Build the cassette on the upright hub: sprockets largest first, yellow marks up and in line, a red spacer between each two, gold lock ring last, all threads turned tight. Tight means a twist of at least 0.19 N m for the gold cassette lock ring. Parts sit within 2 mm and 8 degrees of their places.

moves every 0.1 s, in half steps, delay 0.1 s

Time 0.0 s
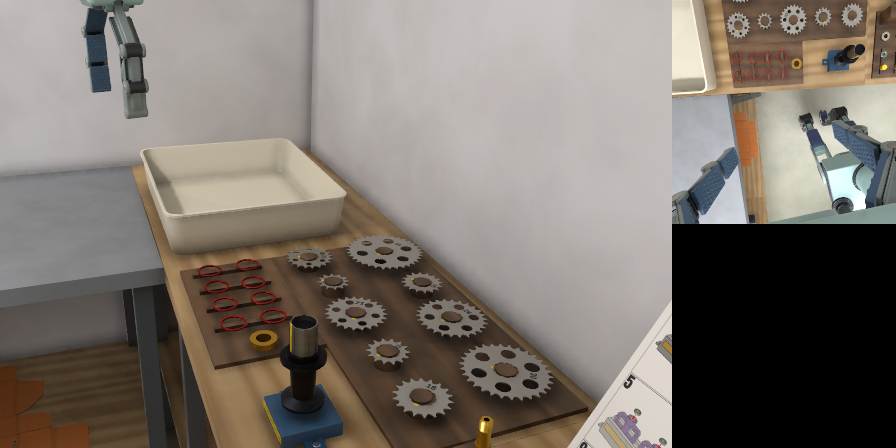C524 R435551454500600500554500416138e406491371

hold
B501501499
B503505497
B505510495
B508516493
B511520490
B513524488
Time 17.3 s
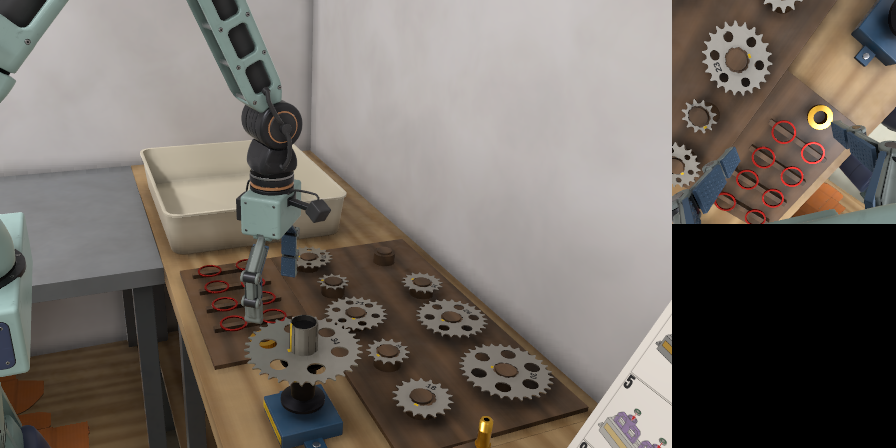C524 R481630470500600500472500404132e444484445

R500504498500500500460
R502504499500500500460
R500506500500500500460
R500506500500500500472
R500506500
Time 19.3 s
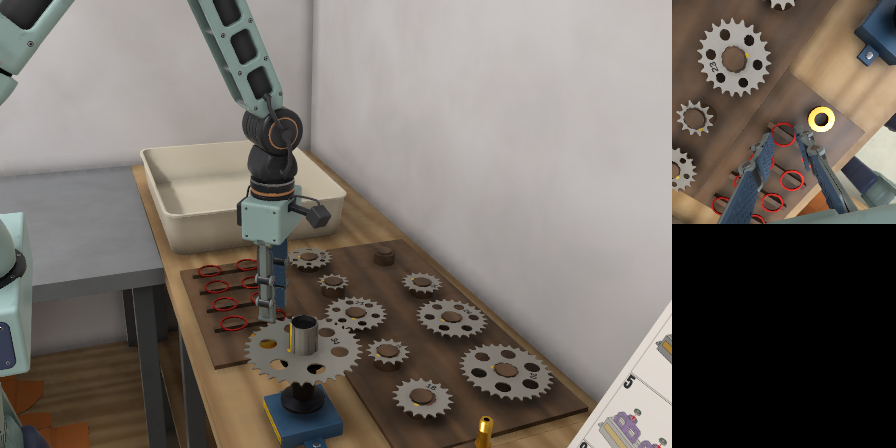C524 R482632470500600500472500404035e445485446

R509422457499484496500
R514420437499482496500
R517428426499480496500
R519434416497480495500
R521442410497480495500
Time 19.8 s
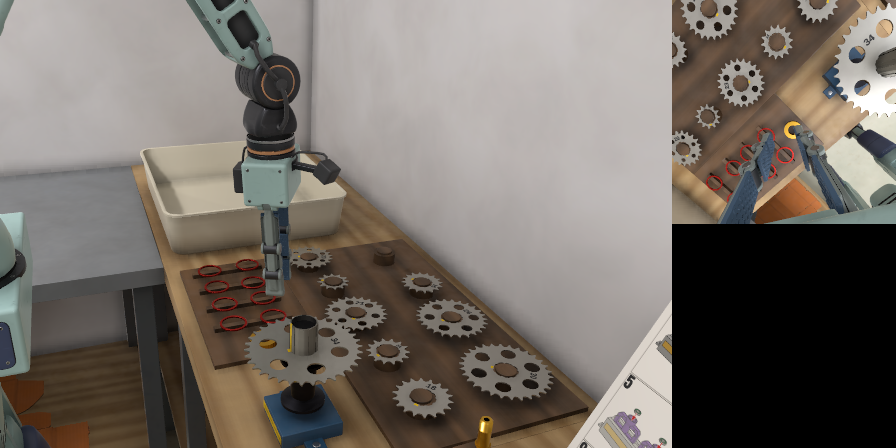C524 R485611455505600500488501401035e433473431

R521448410499480496500
R522452405499480496500
R523458403499480496500
R522470405499482496500
R522484405499482496500
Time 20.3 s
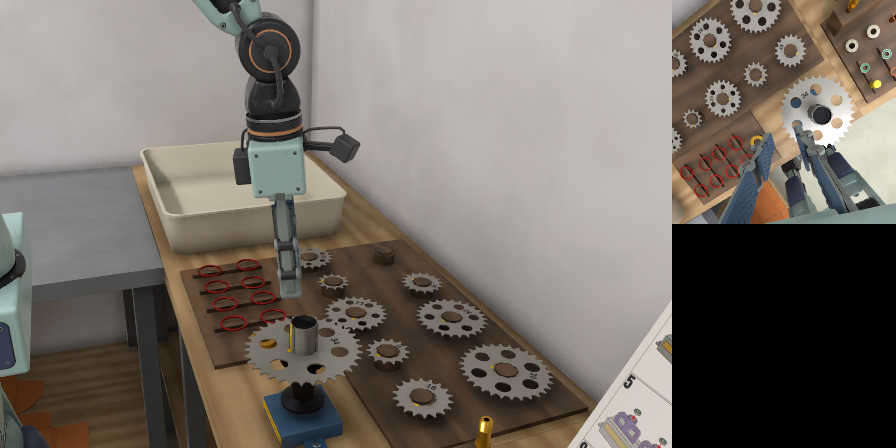C524 R491597429510599502507501400035e422466417

R517500424499484496500
R512514453499490498500
R504518483498494500500
hold
hold
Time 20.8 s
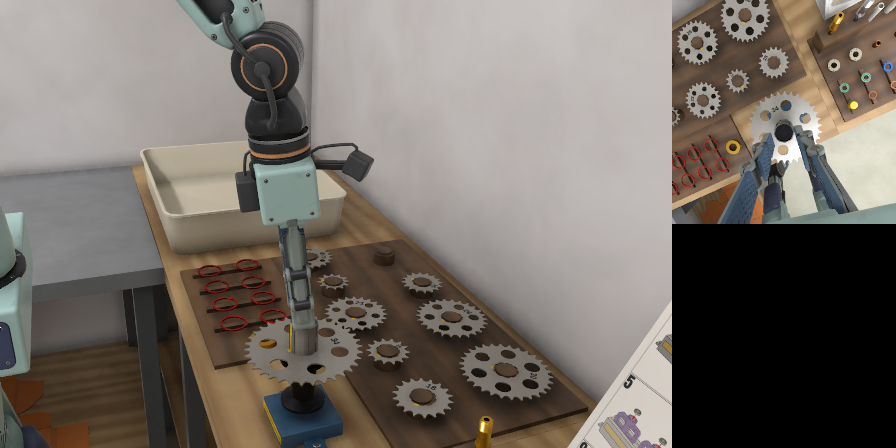C524 R494599414512599503518501402035e423467412

hold
R502500500498500500514
hold
hold
hold
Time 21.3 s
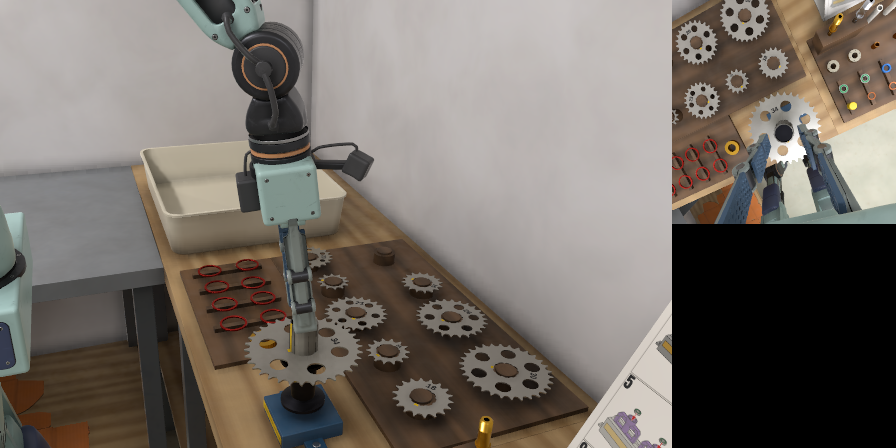C524 R494598414512599502518500402048e423467412

R500494502500502500500
R499484504
R495480521500506500500
R487484552501514502500
R482500580501518504500
